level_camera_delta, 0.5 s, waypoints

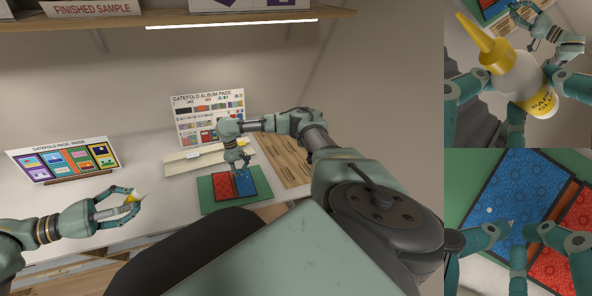R 82 612 380, 28 91 -31, -95 21 -24, 16, tips 0 -17 146, 10 7 145, -15 9 146. L -253 429 164, 81 34 48, -48 -12 87, 35, tips 0 34 146, 18 -11 144, -17 -13 144. Base. Head -29 49. Camera 686, 0 75 66, 100 0 0

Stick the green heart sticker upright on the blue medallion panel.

R494501498500500500524t500484499i512506501m494503501 L500500500500500500485t500471487i496516494m506521492 B500500500
